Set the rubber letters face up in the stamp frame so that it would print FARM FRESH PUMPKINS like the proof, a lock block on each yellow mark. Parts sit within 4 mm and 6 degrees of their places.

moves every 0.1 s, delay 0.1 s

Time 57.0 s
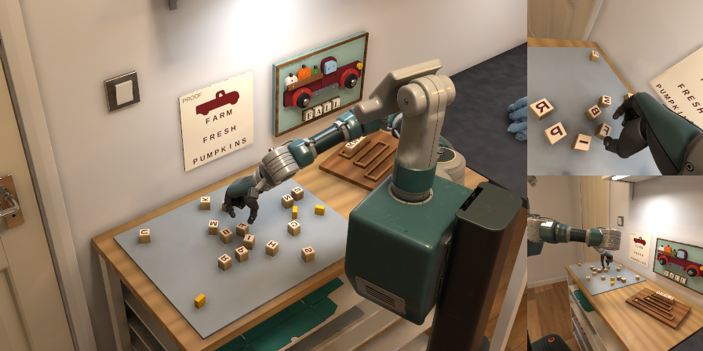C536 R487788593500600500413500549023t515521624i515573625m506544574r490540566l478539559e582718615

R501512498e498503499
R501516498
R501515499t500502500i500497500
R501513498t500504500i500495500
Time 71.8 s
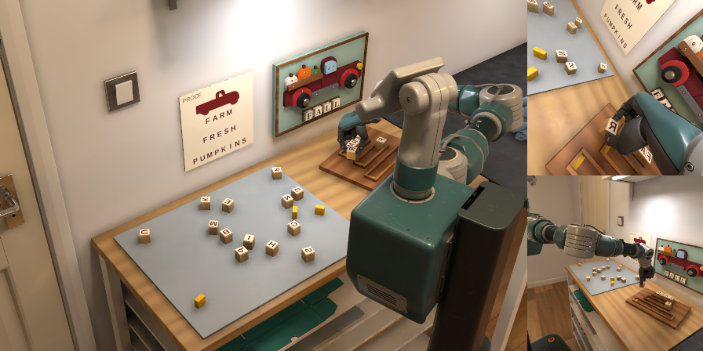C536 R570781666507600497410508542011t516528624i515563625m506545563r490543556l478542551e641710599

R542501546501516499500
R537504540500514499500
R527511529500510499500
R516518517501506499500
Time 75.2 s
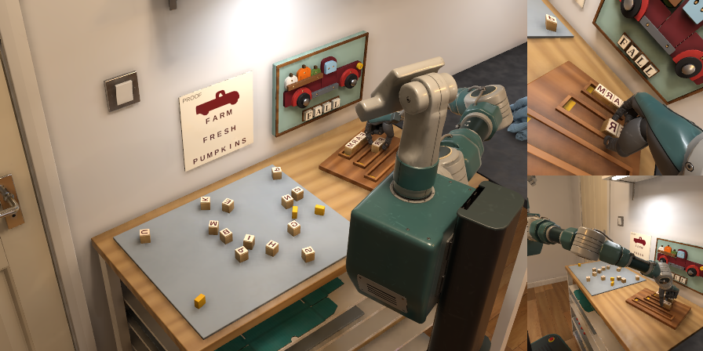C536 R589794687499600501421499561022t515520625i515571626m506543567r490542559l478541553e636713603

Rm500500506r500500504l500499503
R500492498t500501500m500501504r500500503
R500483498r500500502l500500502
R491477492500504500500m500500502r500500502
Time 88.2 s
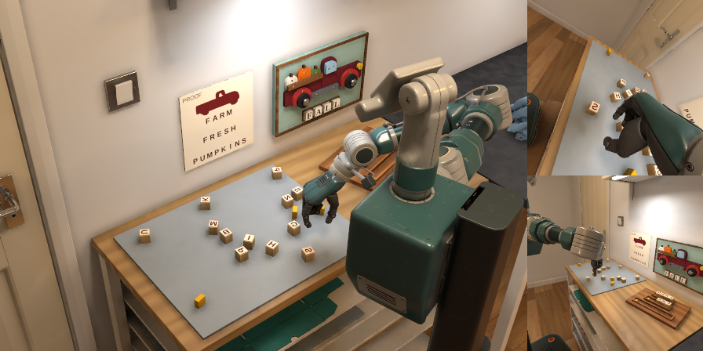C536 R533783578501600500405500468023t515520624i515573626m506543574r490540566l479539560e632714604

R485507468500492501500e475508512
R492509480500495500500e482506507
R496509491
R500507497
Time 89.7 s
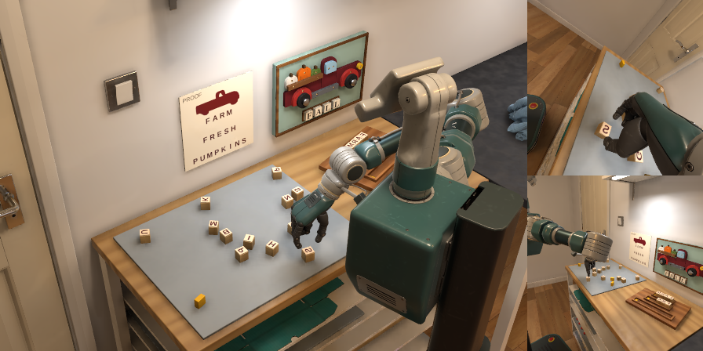C536 R529789569500600500408500460023t515520624i515573626m506543574r490540566l479539560e624718608

R501514497
R500515498t500503500i500496500
R500513498t500505500i500494500
R500509499t500505500i500494500
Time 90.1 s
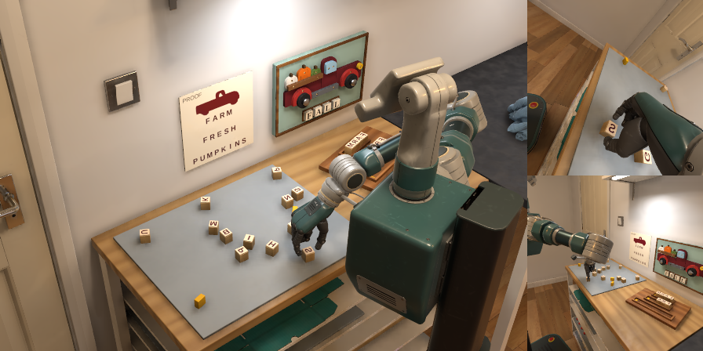C536 R529795569500600500408500460019t515523624i515570626m506543574r490540566l479539560e623720608

Rt500505500i500494500
R500501499t500504500i500494500
Rt500504500i500494500
Rt500502499i500496499
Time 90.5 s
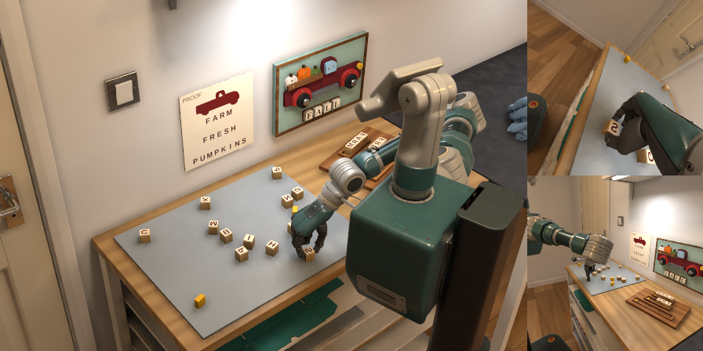C536 R529796569500600500408500460012t515527625i515565626m506543574r490540566l479539560e623721608

Rt501508498i501491497m500500498r500500498l500500498
Rt501513496i502487495m500500497r500500497
R500498498t501515496i502486495m500500497l500500497
R500490498t501515496m500500497r500500497
R500481499m500500497r500500497l501500498
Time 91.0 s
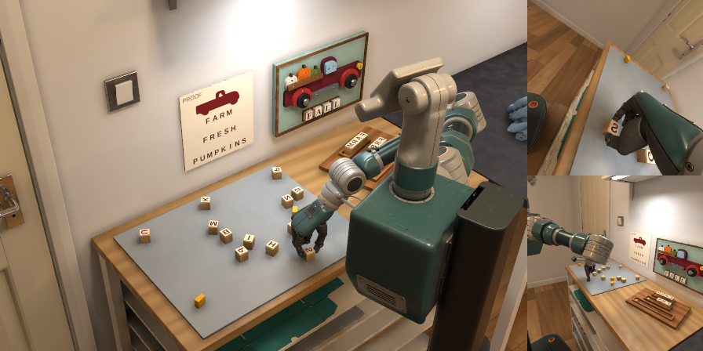C536 R529795569500600500408500460011t515527624i515563625m507543571r490540563l479539557e623720608

R502475502500501500500m500500497l501501498
R505472508500503500500m500500497r500500497l501501498
R513475526500508499500
R521481545501513499500m500500497r499500497l500500498
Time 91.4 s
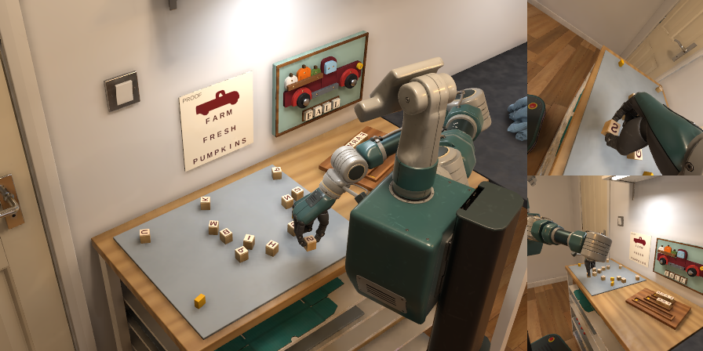C536 R531785572500600500407500463011t515527624i515563625m507543568r491540560l479540555e630715606

R527489556501516499500
R528494559501517498500m500500497r500501498l500500498
R528498560500518498500
R528499560500518498500
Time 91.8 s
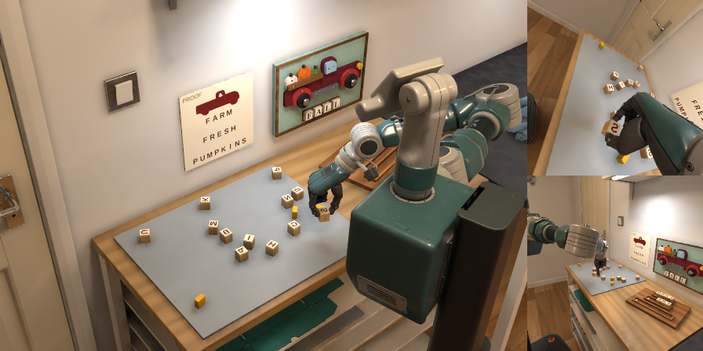C536 R542781596502600500401502486011t515527624i515563625m507543564r490541558l479540552e644708597

R528500560501518498500m500501499r499501499l500501499e518495487
R528500559501518498500
R528499559501517499500
R529499560501517498500m500501499r500502499l500501499
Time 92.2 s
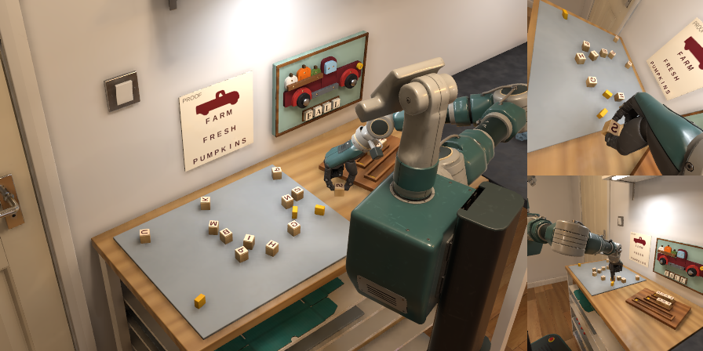C536 R555781622505600499401505513012t515527624i515563625m507544563r490542557l478541551e649706592

R528499560501518498500
R528499560500518498500
R528499560500518498500
R527500559500517498500
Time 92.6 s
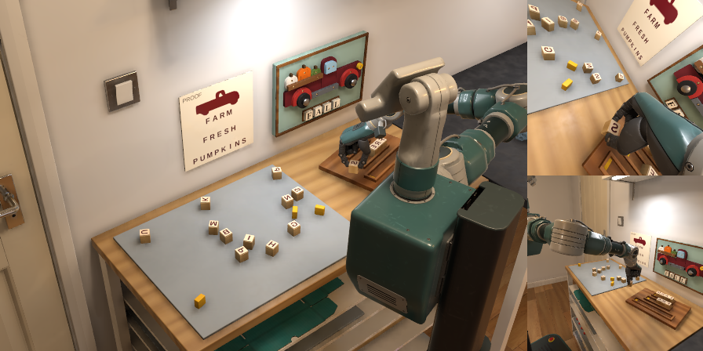C536 R567781648507600497408507538012t515527624i515563625m507545562r490543556l478542551e648706594

R525502554501516499500
R522504548501514499500
R516511535501510499500
R510518521500507499500
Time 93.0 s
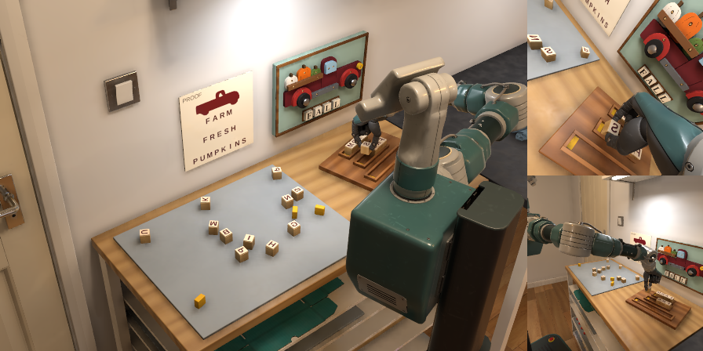C536 R578782671507600495419509558012t515527624i515563625m507545562r490543556l478542551e642709598

R504519508
R501514501
R500507498
hold
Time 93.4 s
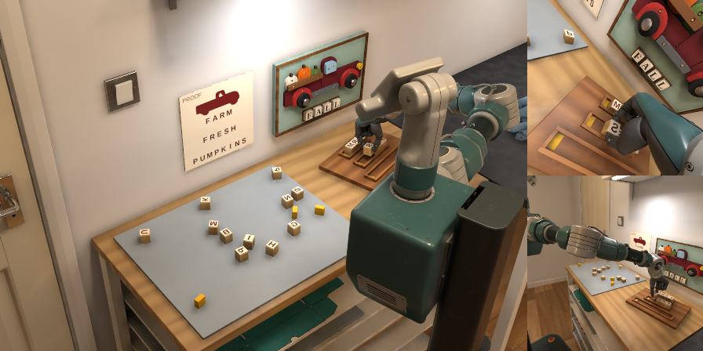C536 R580790675508600494421510561012t515527624i515563625m507545562r490543556l478542551e639710600

R499499498501500500500
hold
hold
hold
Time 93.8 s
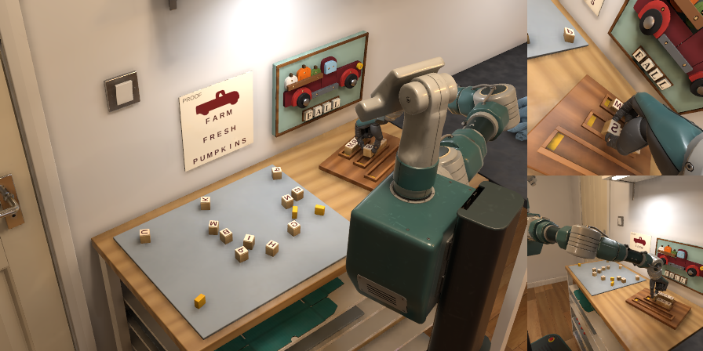C536 R580790675508600495421509561012t515527624i515563625m507545562r490543556l478542551e639710600

hold
R500498498
R500498497
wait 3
R500499500
R500501501500501500500
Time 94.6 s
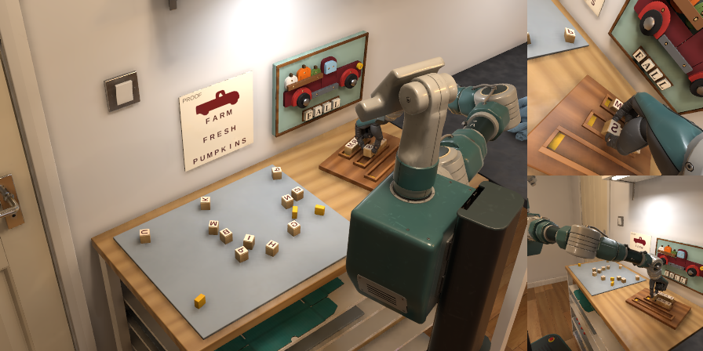C536 R580790675508600495421509561012t515527624i515563625m507545562r490543556l478542551e640710600

R500503502499502500500
R500504502
R499504502
R499503500501500501500
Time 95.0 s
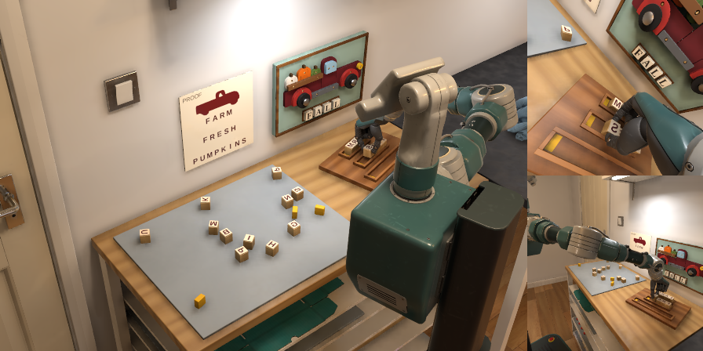C536 R580792676508600494422510562012t515527624i515563625m507545562r490543556l478542551e638711601

R501503498503500503500
R503503497505500505500
R503502497504500504500
R502501498502500503500t501508498i501493498
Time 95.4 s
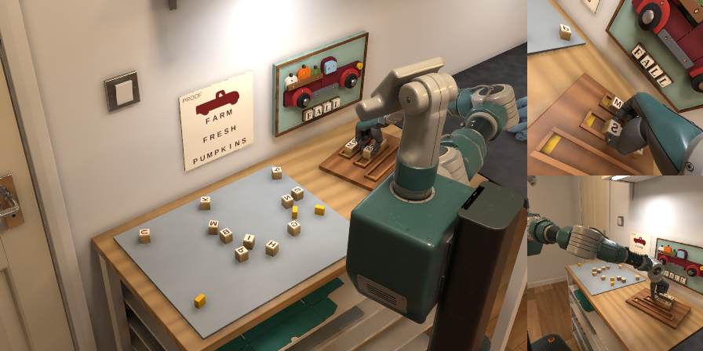C536 R580793676503600498422503563012t515527624i515563625m507545562r490543556l478542551e640711600

R501501499t500501500i500499500
Rt500499500i500501500
Rt500498500i500501500
Rt500498500i500502500
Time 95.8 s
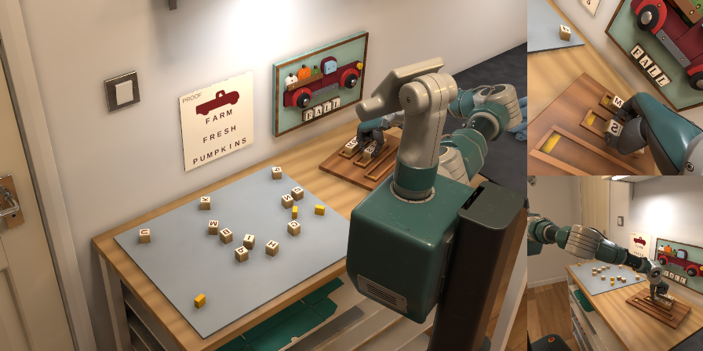C536 R580794677501600499422501563014t515526624i515565625m507545562r490543556l478542551e640710600

Rt500498500i500502500
Rt500495500i500507500m500499504r500499502l500499501
Rt500496500m500499506r500498506l501498505
Rr500499504l500498504
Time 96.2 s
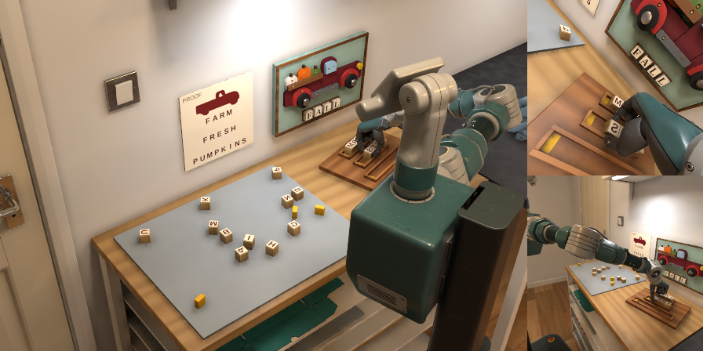C536 R580794677501600499422501563021t515521624i515571625m507544566r490542558l478541552e640710600

Ri500502500m499500506r500497504l501498504
R500495498m499500506r500498504l500499504
R500486498l501499504
R496479492501498500500m500500502l500500503
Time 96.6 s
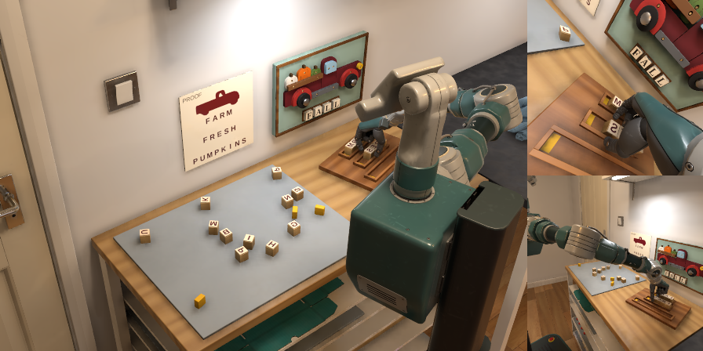C536 R581792677501600499422501563023t514520624i515573625m506544573r490540564l478539558e641710599

R487475480501492500500m500500502r500500502
R477478467500485500500
R468487455499480500500m500500501
R463494448499477500500r500501501
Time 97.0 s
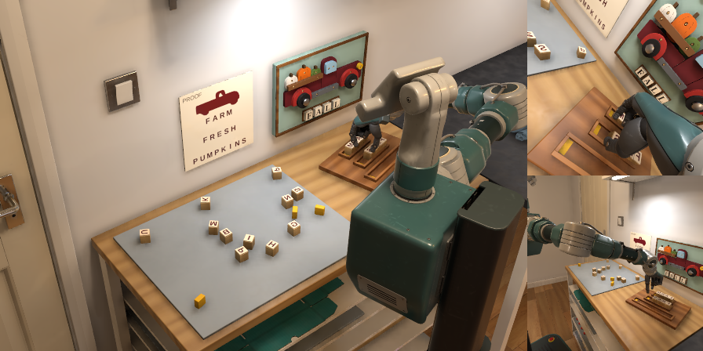C536 R572783664501600500412501547023t514520624i515573625m506544574r490540565l478539559e644707596

R461498445500475500500
R461499444500475501500
R461500444499475501500
R462500444499475500500
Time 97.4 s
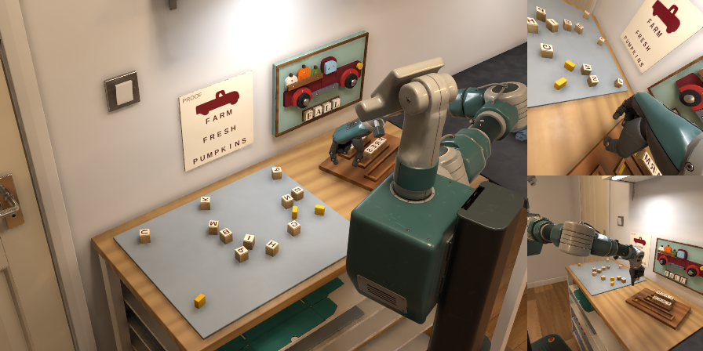C536 R555783642501600501401501512023t514520624i515573625m506544574r490540566l478539559e643708597

R461500444499475500500
R461500445499475500500
R461500445499475500500
R462499444499475501500e472509517
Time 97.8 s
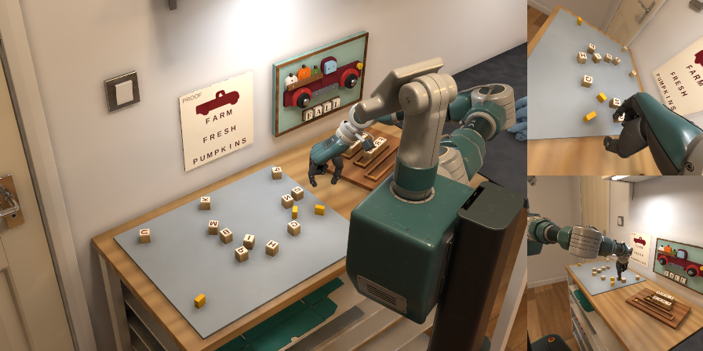C536 R538783619501600500403501475023t514520624i515573625m506544574r490540566l478539559e635712603

R462499444500475501500e467507517
R461499445500475500500e459509518
R462500445499475500500
R463499447499477500500
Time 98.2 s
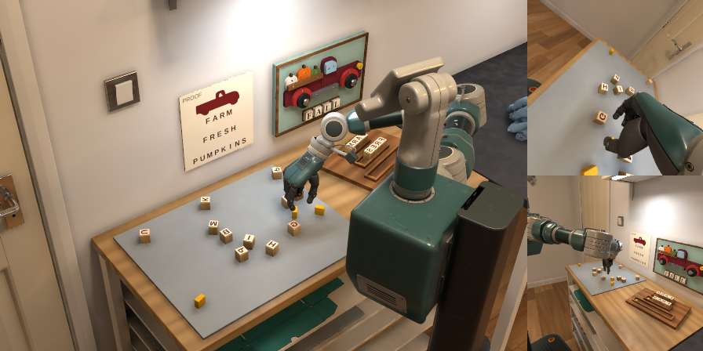C536 R521783595500600500419500441023t514520624i515573625m506544574r490540566l478539559e618716611

R466500450500479500500
R471502457500481500500
R477505465499484500500e462509504
R484508475499489500500e472505502
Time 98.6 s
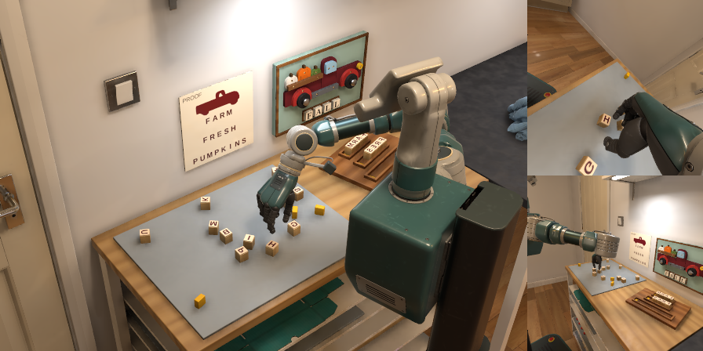C536 R508784577501600500439500421023t514520624i515573625m506544574r490540566l478539559e599721614

R491510487500495501500
R497508495
R500504498
R500501498500500500500
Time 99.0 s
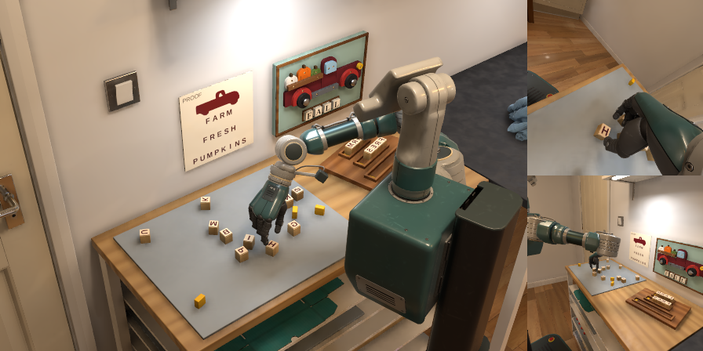C536 R506787574500600500443500418023t514520624i515573625m506544574r490540566l478539559e595723614

R500500498
hold
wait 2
R501500499
hold
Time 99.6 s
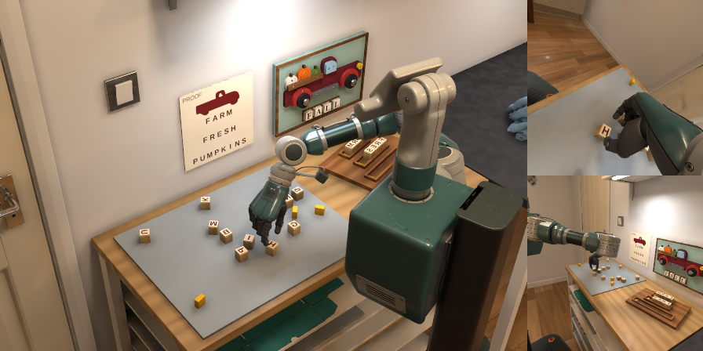C536 R506788574500600500443500418023t514520624i515573625m506544574r490540566l478539559e595723614

hold
hold
R500505500
R501512501
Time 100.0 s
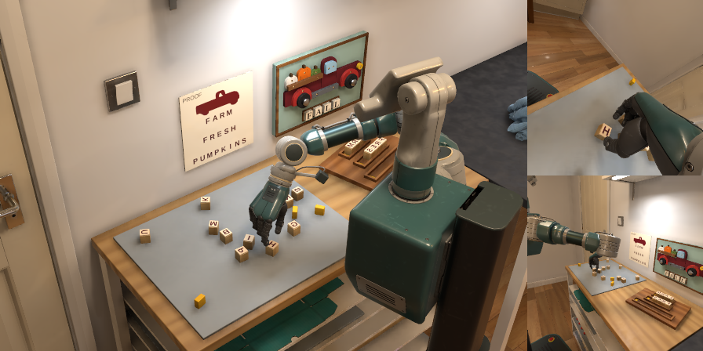C536 R506788574500600500443500418023t514520624i515573625m506544574r490540566l478539559e595723614

R501515500
R501515499t501503500i500497500
R501513499t501505500i500495500
R500509499i500495500
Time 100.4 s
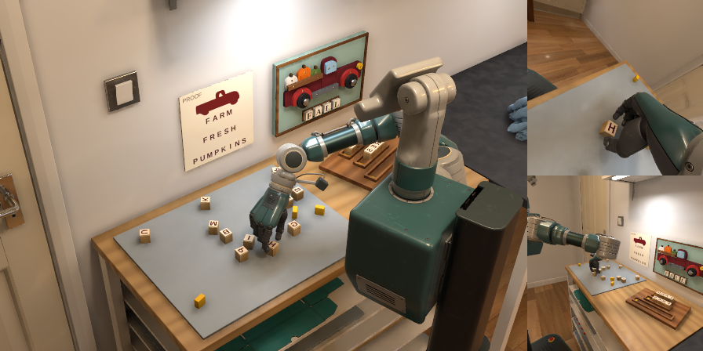C536 R507795575500600500443500418020t515523624i515571625m506544574r490540566l478539559e595726614

R500504499t500504500i500495500
R500501499t500504500i500495500
Ri500495500
Rt500504500i500495500
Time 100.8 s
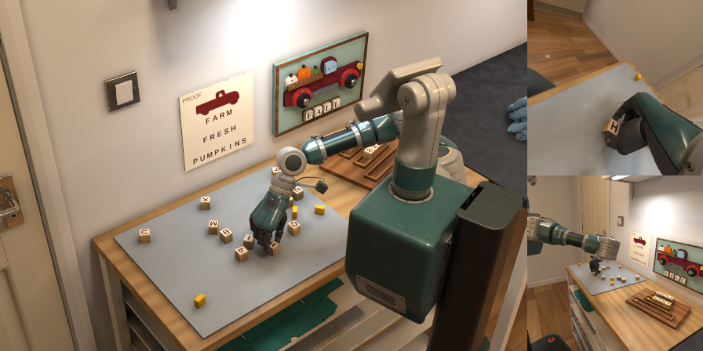C536 R506796575500600500443500418013t515527624i515566626m506544574r490540566l478539559e594726614

Rt500502500i500496499
Rt500507498i501492497m500500498r500500498l501500499
R500498499t501513496i502487495m500500497r500500497l501500497
R500490499t501514496i502487496m500500497
R501481499500501500500t501515496m500500497r500500497l501500497
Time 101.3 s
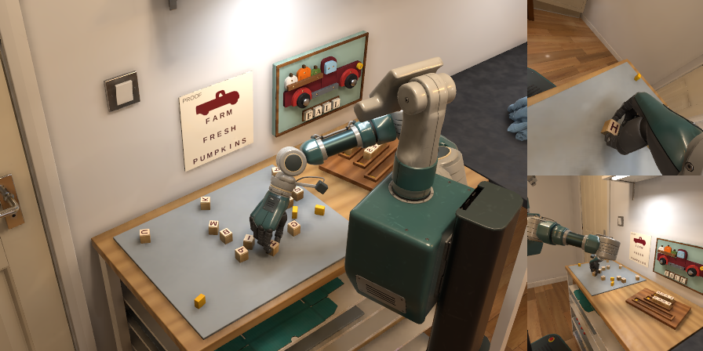C536 R506795575500600500443500418011t515528624i516564625m506544572r490540564l479539557e595726614

R503474502500502500500m500500497r500500497l501501498
R507471507500505500500t501514496i502487496m500500497l501501498
R518474524501512500500m500500497r500500497l500500498
R530481540501520499500e548482495
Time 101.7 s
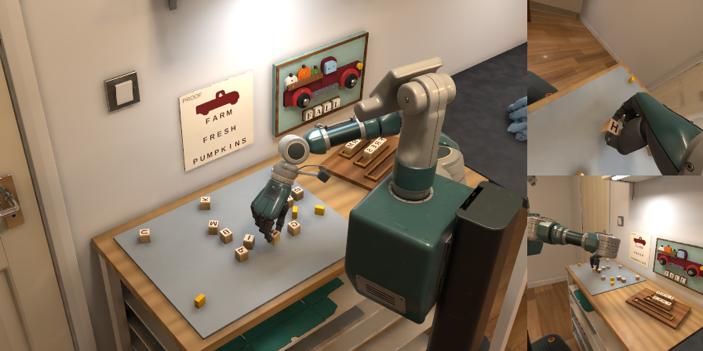C536 R508785578500600500438500421011t515528624i516564625m506544568r490540561l479540555e603721614

R538489550501525499500m500500497r500500497l500500498e555483490
R539495553501526499500e554486486
R539499553501526498500m500500497r500501498l500501498e548489484
R538499553501526498500e543488483
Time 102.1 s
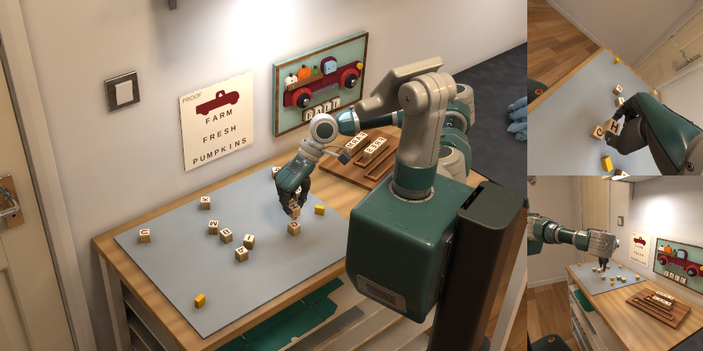C536 R525781600501600501414502448011t515528624i516564625m506544565r491540558l479540552e625714608

R539499553501527498500
R539499553501527498500m500501499r499501499l500501499
R539500553501526498500
R539500553501526499500
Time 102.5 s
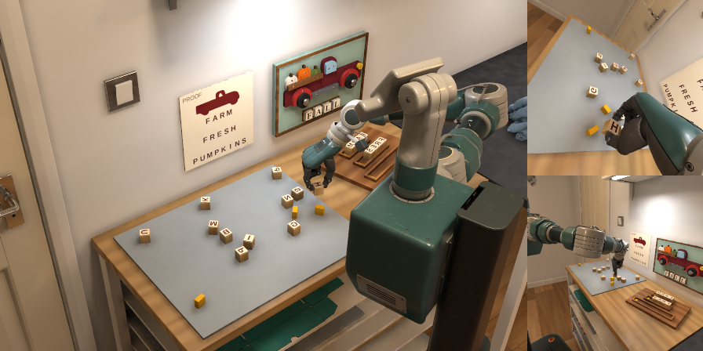C536 R542781623505600500401504485011t515528624i516564625m506545563r490541557l478541551e638710601

R539499554501526499500r500502499
R539499554501527498500
R539499553501527498500
R539499552500526498500
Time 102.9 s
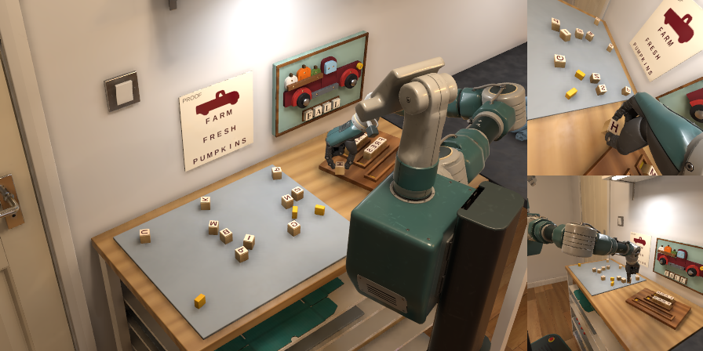C536 R559781646506600498403507525011t515528624i516564625m506545563r490543556l478541551e644708597

R536501549500524498500
R532504544501522499500
R523511532501516499500
R515518519500510499500
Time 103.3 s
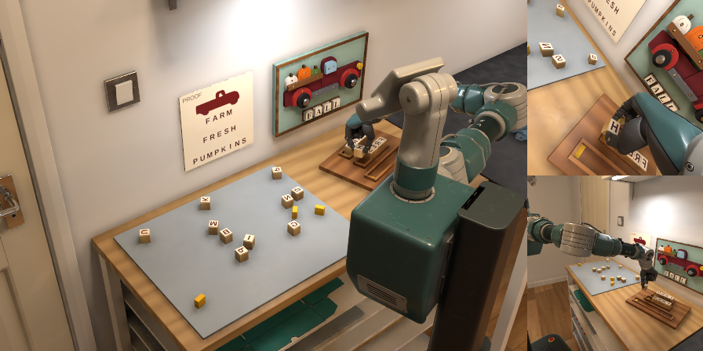C536 R574782667507600495418508556011t515528624i516564625m506545563r490543556l478541551e643708598

R506519508
R502514501501501499500
R500507498
R499502497501500500500
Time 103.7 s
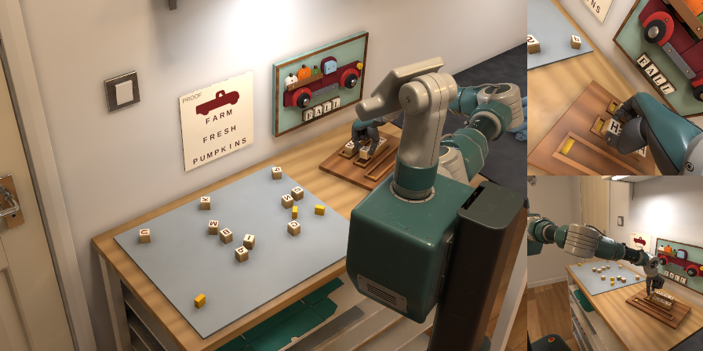C536 R577790670508600495421509561011t515528624i516564625m506545563r490543556l478541551e641709599

hold
R500499498
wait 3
R499498498
hold
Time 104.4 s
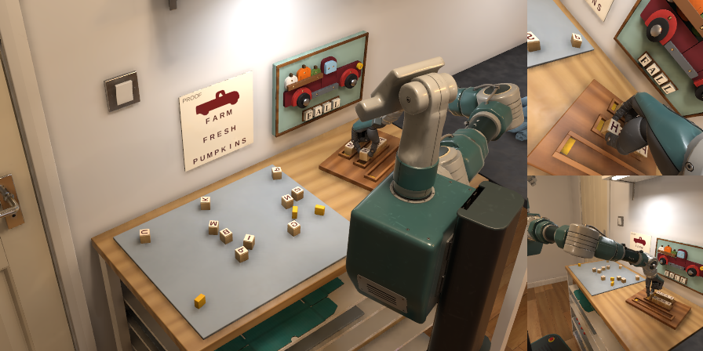C536 R576790670508600495421509561011t515528624i516564625m506545563r490543556l478541551e641709599

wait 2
R500500499500501500500
R500502501499502500500t502513496
R500503502499502500500
R500504502
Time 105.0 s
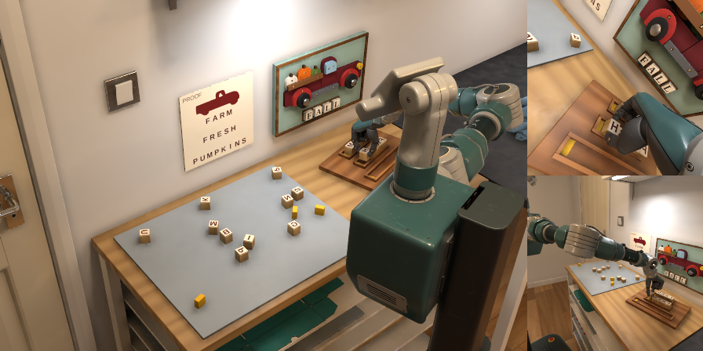C536 R576791671507600494422509562011t515528624i516564625m506545563r490543556l478541551e640710600

R500504501500501500500
R500504500501501501500
R501503498503500504500
R503502497504500505500
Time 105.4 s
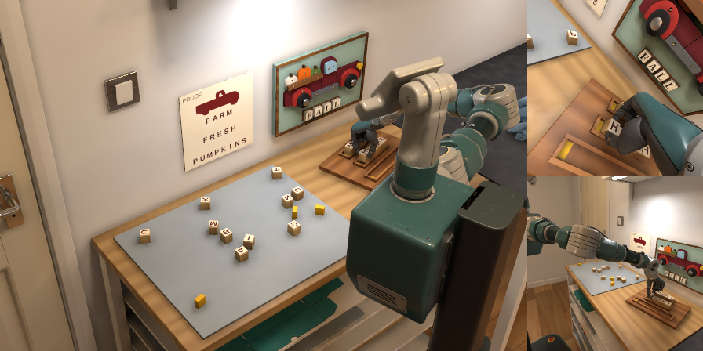C536 R576793672506600495423508563011t516528624i516564625m506545563r490543556l478541551e640710600

R503502498504500504500
R502502498503500503500t501508498i501493498
Rt500501500i500499500
R500500499t500499500i500501500
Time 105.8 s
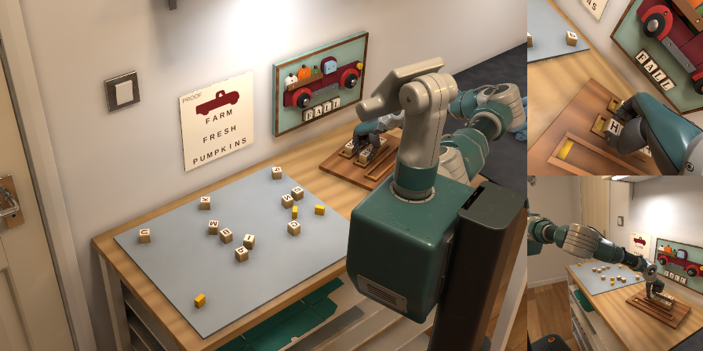C536 R577794672500600499423501563012t516528624i516565625m506545563r490543556l478541551e642709599

Rt500498500i500501500
R500499498t500498500i500502500
Rt500497500i500502500
Rt500495500i500505500m500499504r500499502l500499502
